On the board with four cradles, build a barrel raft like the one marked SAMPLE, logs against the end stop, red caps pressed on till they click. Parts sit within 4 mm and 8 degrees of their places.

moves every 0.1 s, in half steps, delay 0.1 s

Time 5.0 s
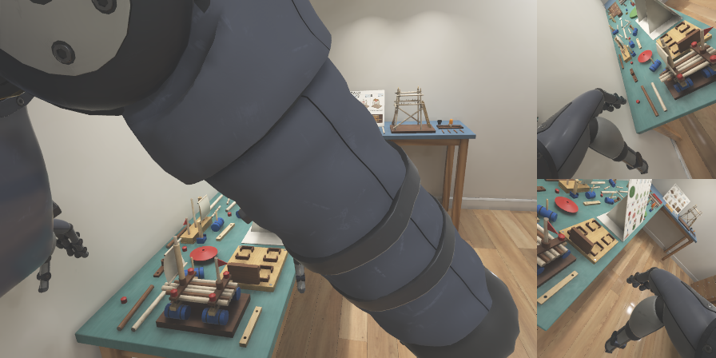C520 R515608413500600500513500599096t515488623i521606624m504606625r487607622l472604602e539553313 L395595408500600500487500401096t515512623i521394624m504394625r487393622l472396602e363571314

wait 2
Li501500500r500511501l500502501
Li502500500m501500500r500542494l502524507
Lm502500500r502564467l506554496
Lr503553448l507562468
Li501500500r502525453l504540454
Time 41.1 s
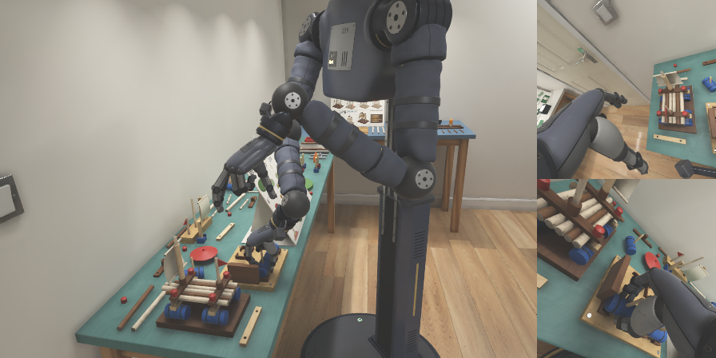C520 R491642472502600508404500529028t514524624i523566626m506567625r490543556l478542551e514561535 L488573429500600500594500533096t515512623i524395624m506394625r490460566l478461560e578569434

R501512504484500503500t504519495i499489497
R503516506t503515497i500491498m499493498
Rt501506499i500497499m500497499
R501506501500500500500t499500500i500501500m500501501
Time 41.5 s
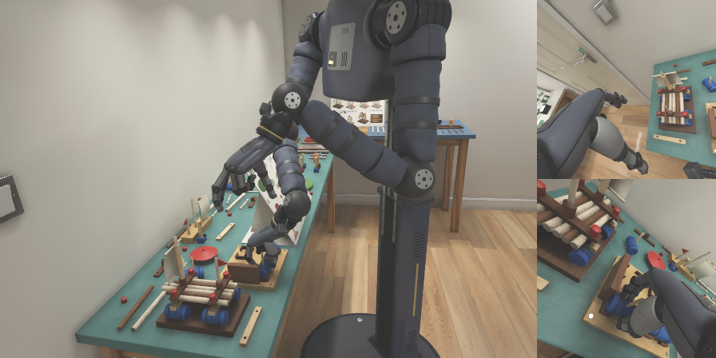C520 R491644473500600500404500529028t515523625i524566626m506566625r490543556l478542551e514562538 L488573429500600500594500533096t515512623i524395624m506394625r490460566l478461560e578569434

Rt499498500i499502500m500503501
Rt500498500i499504500m500504501
Rt500497500i499505500m500506501
R500506503i500504500
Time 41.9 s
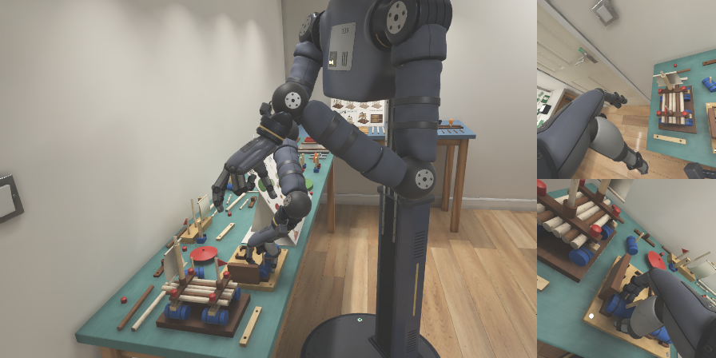C520 R491644472499600500404499529033t514520625i523569626m506567624r490543556l478542551e514562538 L489573429500600500594500533096t515512623i524395624m506394625r490460566l478461560e578569434

Rm500507502
Rt500501500m501507502
Rm501508502
Rm501508503
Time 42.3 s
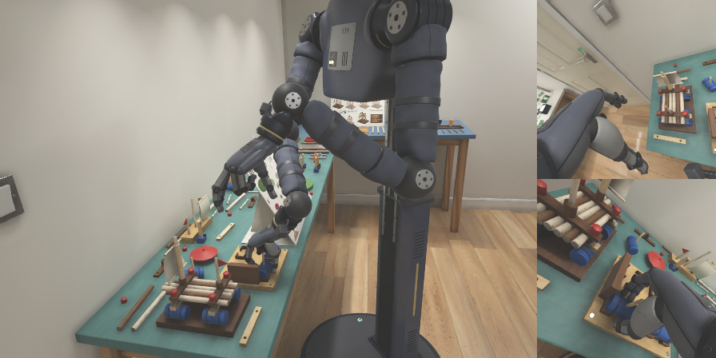C520 R492644472499600500404500529036t514519625i523572626m506569624r490543556l478542551e514562538 L489573428500600500594500533096t515512623i524395624m506394625r490460566l478461560e578569434

Rm501509503
hold
Rm500509503
Rm500509503
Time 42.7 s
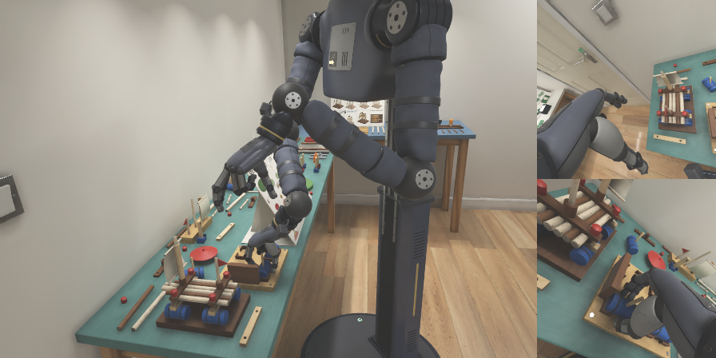C520 R492644472499600500404500529037t514520625i523572626m507570624r490543556l478542551e514562538 L489573429500600500594500533096t515512623i524395624m506394625r490460566l478461560e578569434

Rm500510503
hold
Re492496500
Ri500502500m500499500r500498502l500499501e478486493
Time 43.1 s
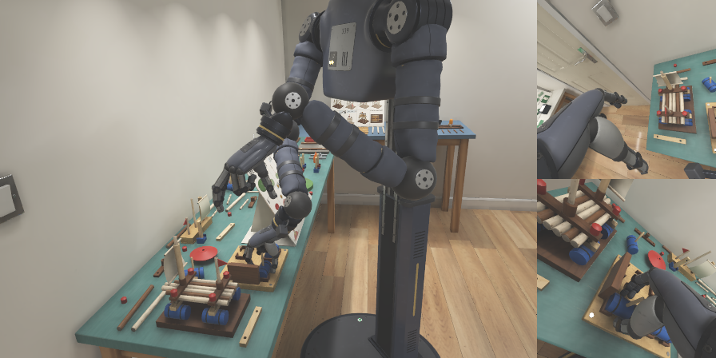C520 R492645473500600500404500529041t514520625i523572626m507579627r490543556l478542551e514562538 L489573428500600500594500533096t515512623i524395624m506394625r490460566l478461560e578569434

Rm500494499r500498506l501498505e467478487
Rt500501500i500501500r500499505l500499504e465474483
Rm500496499r500499504l501498504e466472480
Rr500500502l501499504e469470477
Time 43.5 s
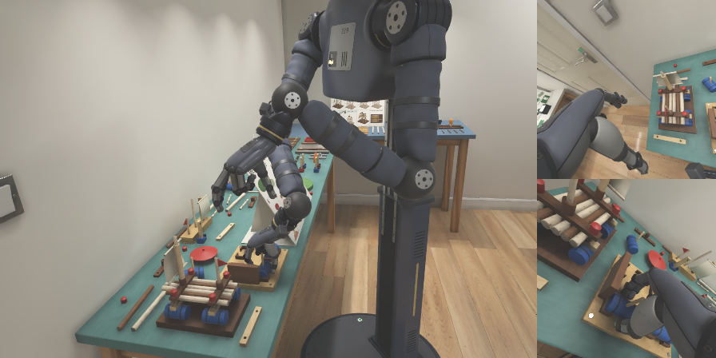C520 R491645473499600500404499529038t514520625i523573626m507574626r490541561l478540555e506556535 L488573428500600500594500533096t515512623i524395624m506394625r490460566l478461560e578569434

Rr500500502l501499504e472470474
Rr500500502e475470472
R500500500500500500500r500500502e481474476
Rr500500502l500500501e492486488
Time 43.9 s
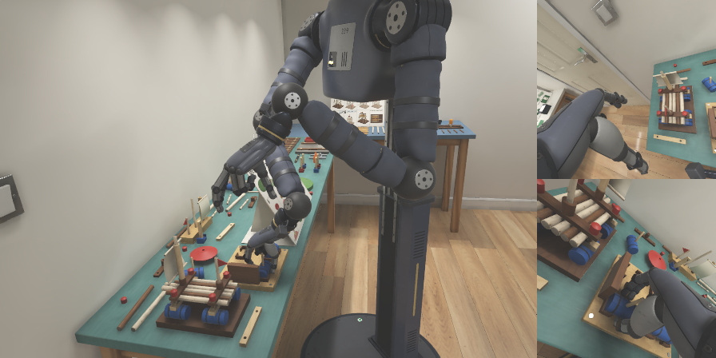C520 R491645473499600499404499529038t514520625i523573626m506573625r490540564l479539559e501550529 L488573428500600500594500533096t515512623i524395624m506394625r490460566l478461560e578569434

Rr500500502
Rr500500502
hold
hold
R500474500t501500500e488500516
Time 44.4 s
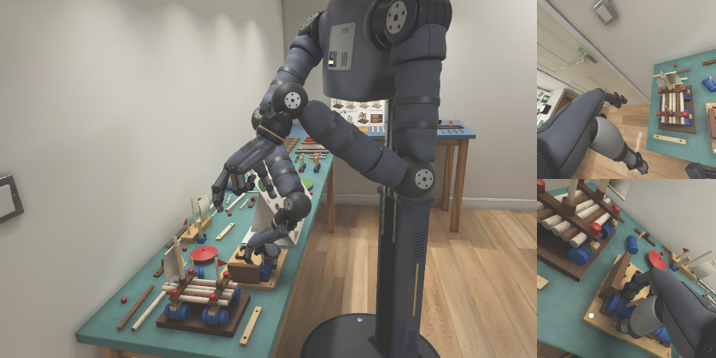C520 R491645473499600499404500529038t514520625i523573626m506573625r490540566l479539560e501550529 L488573429500600500594500533096t515512623i524395624m506394625r490460566l478461560e578569434

R500448503e478502536
R492438512501498499500e473502548
R485436519500496497500e472500555
R476438527500492497500e462490556
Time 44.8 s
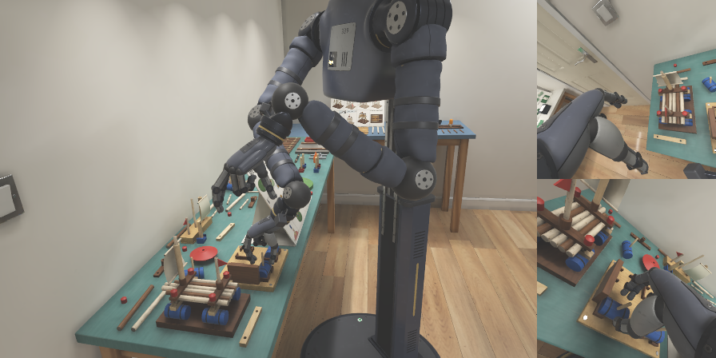C520 R491634474500600500404500528038t515521625i523573626m506573625r490540566l479539560e495550538 L488573428500600500594500533096t515512623i524395624m506394625r490460566l478461560e578569434

R473440533500490497500e453478553
R471442534502490496500e454470550
R471442534502492496500e457466547
R473442535502492496500
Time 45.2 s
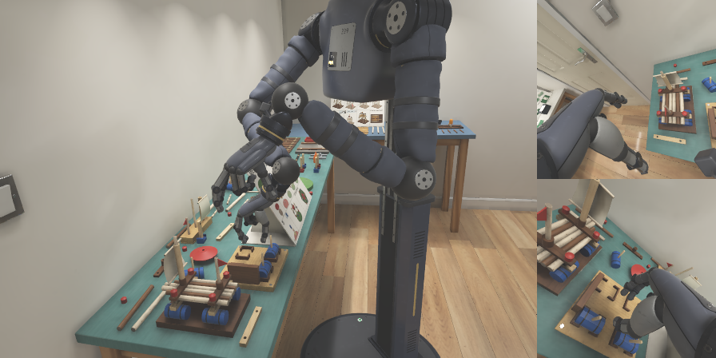C520 R485621481503600500402503521038t515521625i523573626m506573625r490540566l479539560e485544550 L488573428500600500594500533096t515512623i524395624m506394625r490460566l478461560e577569434

R474442537502490496500
R473442535502490496500
R473444533502490496500
R473444533503490497500e471456542
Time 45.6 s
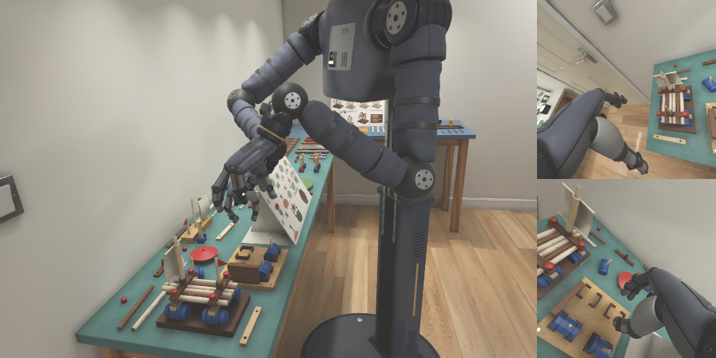C520 R479608489506600501401506514038t515521625i523573626m506573625r490540566l479539560e478536561 L488573429500600500594500533096t515512623i524395624m506394625r490460566l478461560e578569434

R473442533504490496500e472452541
R474442534503490494500e476454546
R474442534502490496500e481456547
R473442535502490496500e483456547
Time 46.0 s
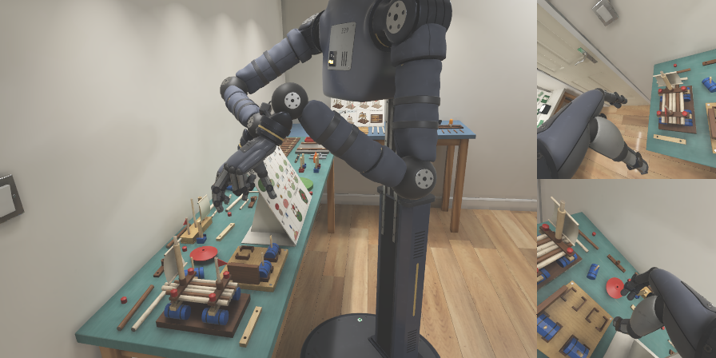C520 R473595497509600504401508506038t515521625i523573626m506573625r490540566l479539560e472526571 L488573428500600500594500533096t515512623i524395624m506394625r490460566l478461560e578569434

R473442535502492496500e488456546
R474444534502492496500
R473444533503490497500
R473444535504490496500
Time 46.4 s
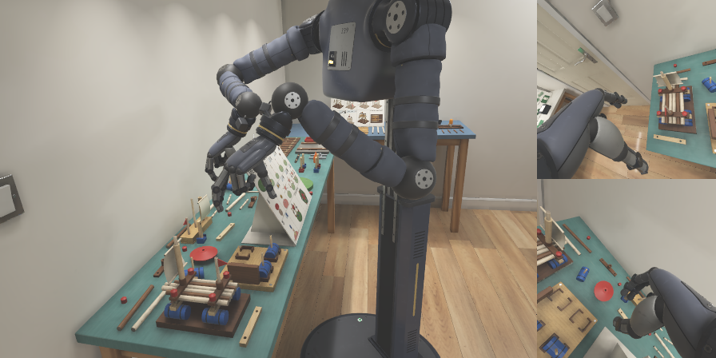C520 R467582504511599505401511499038t515521625i523573626m506573625r490540566l479539560e470516581 L488573429500600500594500533096t515512623i524395624m506394625r490460566l478461560e578569434

R473446538504490496500
R472448541503488497500
R471450545502488496500e509454554
R471454548503488497500
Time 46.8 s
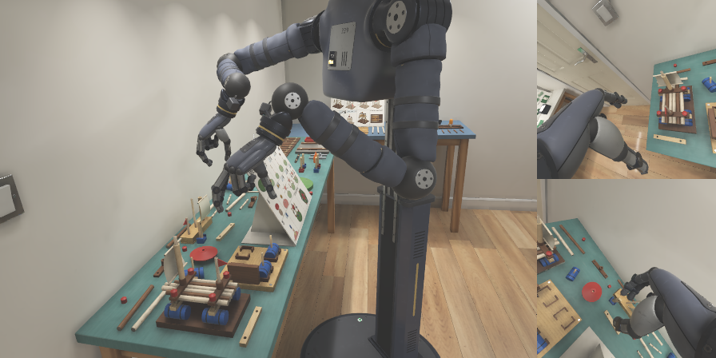C520 R461570513512599509401513491038t515521625i523573626m506573625r490540566l479539560e471507593 L488573428500600500594500533096t515512623i524395624m506394625r490460566l478461560e578569434

R472458550503486497500
R470464554503486497500
R470470557504486499500
R473480562504484502500
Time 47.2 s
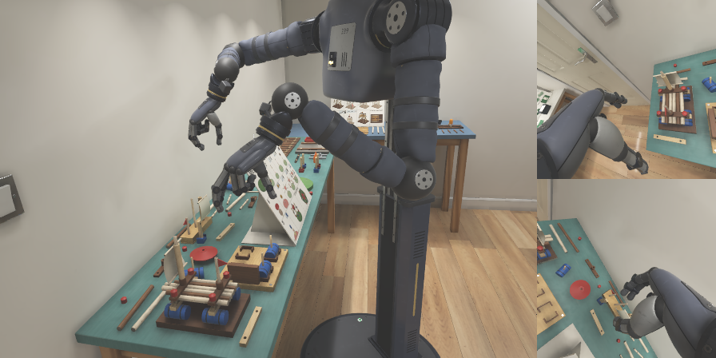C520 R454561525513598512403515481038t515521625i523573626m506573625r490540566l479539560e477500606 L488573428500600500594500533096t515512623i524395624m506394625r490460566l478461560e577569434

R474490561503484500500
R485496537
R495498512501498501500
hold
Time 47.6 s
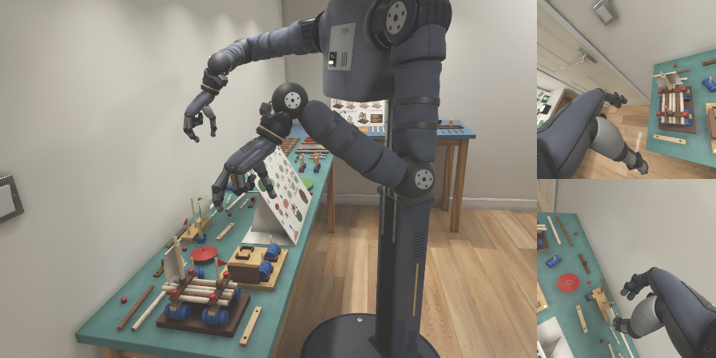C520 R450559535512598515405516473038t515521625i523573626m506573625r490540566l479539560e482498614 L488573429500600500594500533096t515512623i524395624m506394625r490460566l478461560e577569434

hold
hold
hold
R493500531500492500500
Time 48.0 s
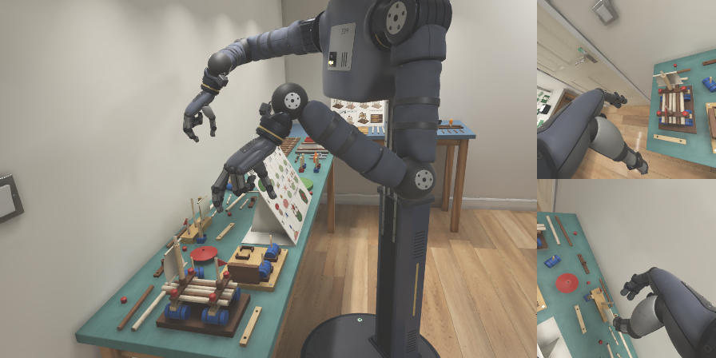C520 R450559535511598516405515473038t515521625i523573626m506573625r490540566l479539560e482498614 L488573428500600500594500533096t515512623i524395624m506394625r490460566l478461560e577569434

R483500559501486501500e541484549
R482500573503484503500e551484554
R485500573503484506500e555488552
R489500572501484507500e561488553
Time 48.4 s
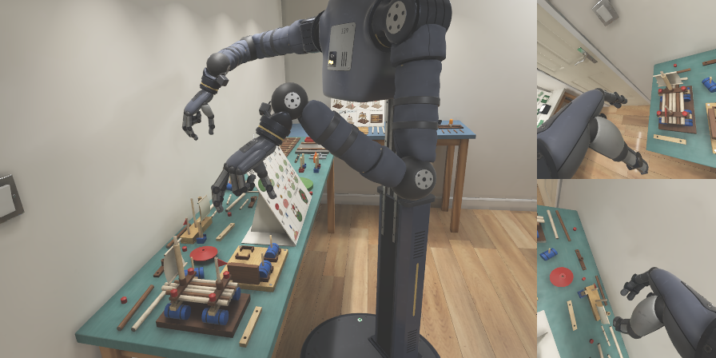C520 R447559547508598518408514463038t515521625i523573626m506573625r490540566l479539560e493495625 L488573429500600500594500533096t515512623i524395624m506394625r490460566l478461560e578569434

R494500570501482507500
R496498571501482507500
R499500574500484508500
R502502574498486510500
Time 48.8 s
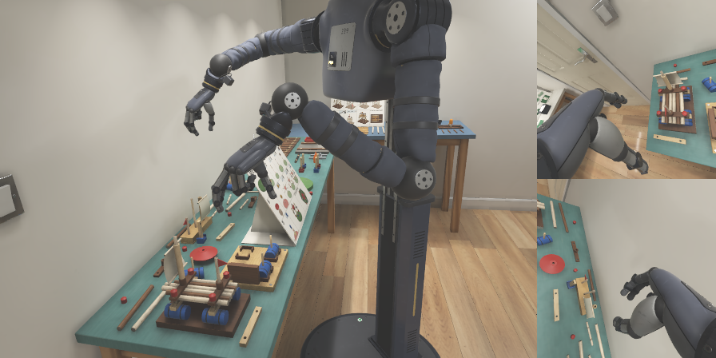C520 R445559563499598519413509451038t515521625i523573626m506573625r490540566l479539560e508493636 L488573428500600500594500533096t515512623i524395624m506394625r490460566l478461560e578569434

R508506574498486510500
R509510573497486511500
R512512570497486511500
R514516569497486511500
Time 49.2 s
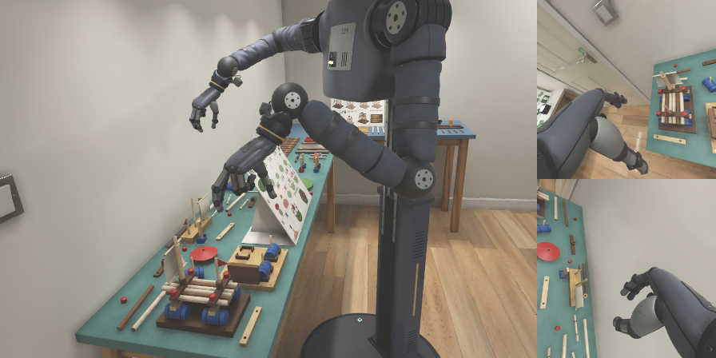C520 R446561579489598517419501442038t515521625i523573626m506573625r490540566l479539560e525489642 L488573429500600500594500533096t515512623i524395624m506394625r490460566l478461560e578569434

R515520570495488510500
R516522569494488511500e556484509
R518522565494488511500
R517520555495492510500
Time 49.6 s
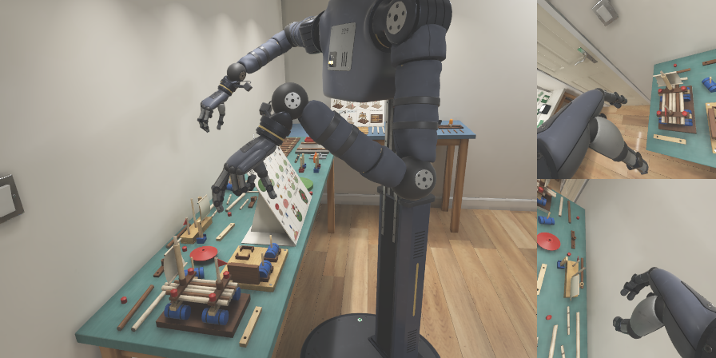C520 R449565594479597511425492434038t515521625i523573626m506573625r490540566l479539560e537485644 L488573429500600500594500533096t515512623i524395624m506394625r490460566l478461560e577569434

R513516545495494507500e523484501
R509516537495494507500e517496501
R511516542497494508500e532518503
R515518546497494508500
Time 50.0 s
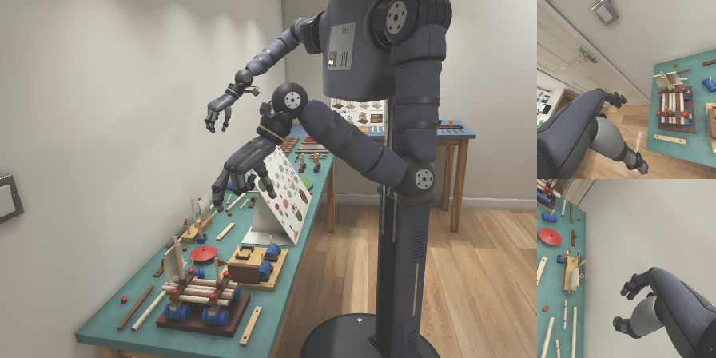C520 R452569604473596507429485431038t515521625i523573626m506573625r490540566l479539560e543484645 L488573428500600500594500533096t515512623i524395624m506394625r490460566l478461560e578569434

R515518546495492507500
R519522551494492508500e560576495
R521528559494492511500e562582488
R521530562492490512500e555592480
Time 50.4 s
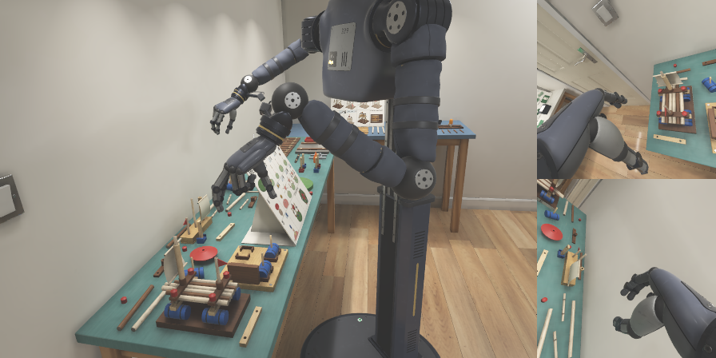C520 R455573616467594502433478429038t515521625i523573626m506573625r490540566l479539560e557500644 L488573429500600500594500533096t515512623i524395624m506394625r490460566l478461560e578569434

R519530563491490511500e542590475
R519530563491490511500e528576475
R521530565491490511500
R518526559492492510500
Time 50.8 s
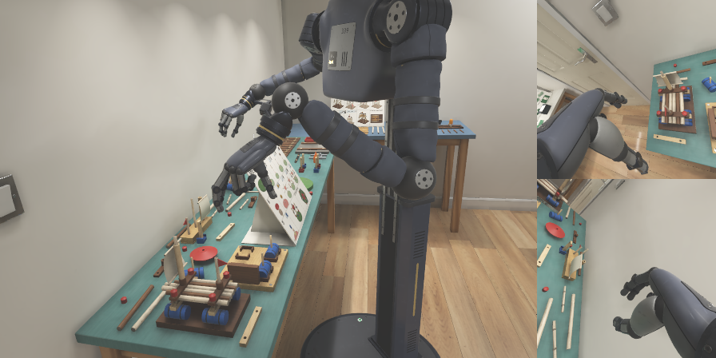C520 R459579628459591494440468426038t515521625i523573626m506573625r490540566l479539560e563515640 L488573429500600500594500533096t515512623i524395624m506394625r490460566l478461560e578569434

R516522550494494508500
R510514532
R505506512
R501500501500500500500
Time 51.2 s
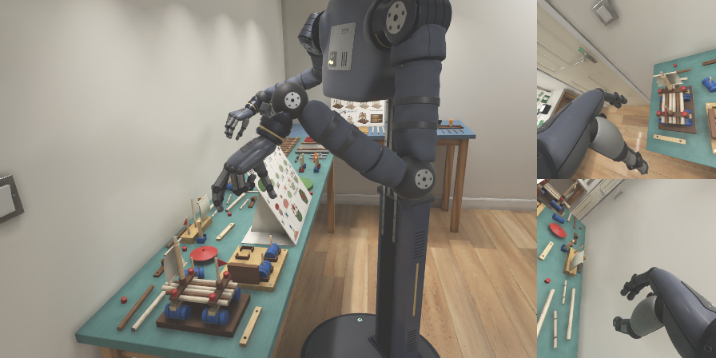C520 R462584638454588487446461425038t515521625i523573626m506573625r490540566l479539560e562523637 L488573429500600500594500533096t515512623i524395624m506394625r490460566l478461560e578569434

hold
hold
R500504500 L500504500
R500512500e499510501 L500512500e500512500
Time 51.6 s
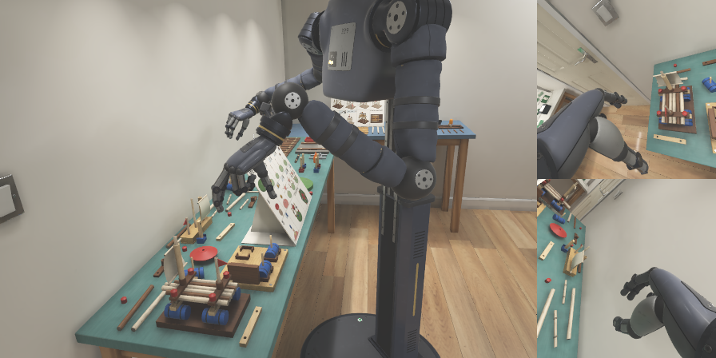C520 R462584638454588487446461425038t515521625i523573626m506573625r490540566l479539560e562523636 L488573429500600500594500533096t515512623i524395624m506394625r490460566l478461560e578569434

R500524500e500522503 L500524500e499526499
R499534499e501534501 L500534500e497536500
R499542499e500542500 L500542500e501540501
R500550500e497546497 L500550500e507542502
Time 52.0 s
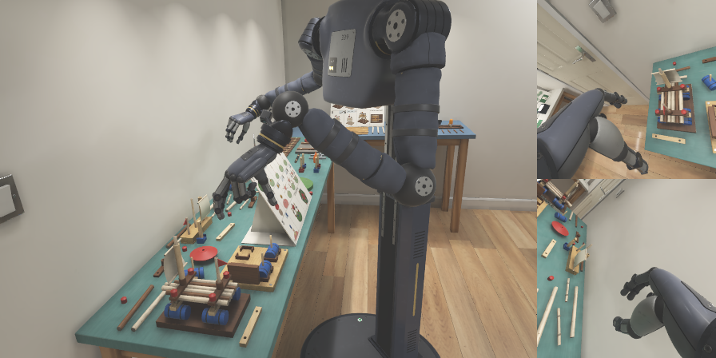C520 R462591638454588487446461425038t515521625i523573626m506573625r490540566l479539560e562530637 L488579429500600500594500533096t515512623i524395624m506394625r490460566l478461560e578577434

R501550501e499546499 L500550500e507540502
R500542500e499542499 L500542500e503540500
R500536500e501538501 L500536500e497540500
R500540500e500540500 L501540499e500542500
